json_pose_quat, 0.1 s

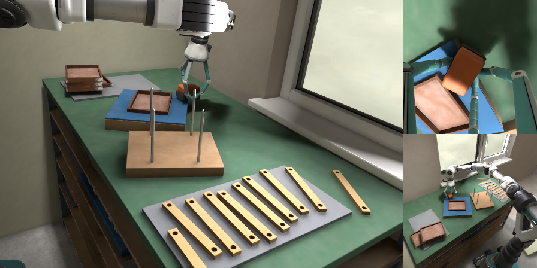R 442 -650 858, 6 9 -99, -92 -39 -9, 36, tips 0 -42 199, 5 15 194, -5 15 194. Base. Camera -731 -482 1290, 88 -17 -44, -15 -99 8
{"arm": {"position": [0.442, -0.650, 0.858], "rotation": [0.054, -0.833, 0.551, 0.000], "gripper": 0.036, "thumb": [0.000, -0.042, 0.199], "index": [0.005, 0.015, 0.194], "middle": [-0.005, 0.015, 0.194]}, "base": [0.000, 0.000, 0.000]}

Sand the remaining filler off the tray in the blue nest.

{"arm": {"position": [0.435, -0.630, 0.857], "rotation": [0.053, -0.833, 0.551, -0.001], "gripper": 0.021, "thumb": [0.000, -0.008, 0.191], "index": [-0.009, -0.005, 0.185], "middle": [0.009, -0.005, 0.185]}}
